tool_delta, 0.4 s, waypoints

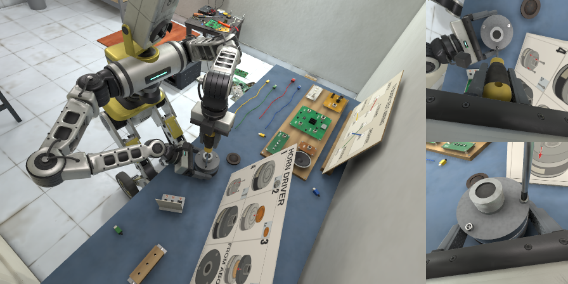R 49 733 494, 86 50 8, 9 0 -100, 92. L 44 547 455, 0 100 0, 92 0 -38, 32. Base. Camera 1538, 8 77 64, 99 -10 0

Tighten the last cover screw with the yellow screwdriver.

R500500500500500500496 L501498502500499613486 B500500500
